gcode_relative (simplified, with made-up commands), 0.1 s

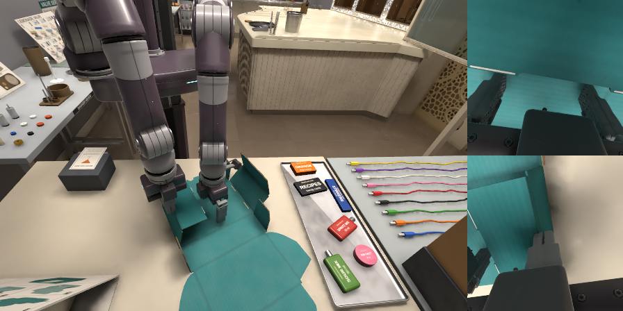R 433 -121 89, 0 1 -100, 2 -100 -1, 1. L 437 8 15, 0 -1 -100, -100 -1 0, 94. Base. Camera 819 -176 581, -65 42 -64, 50 86 6

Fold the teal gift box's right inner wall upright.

T1 G91 G1 X0.2 Y-18.6 Z-1.1 A0.0 B0.0 C0.0 S5.0
T2 G91 G1 X-0.1 Y-1.0 Z0.1 A0.0 B0.0 C0.0 S94.0
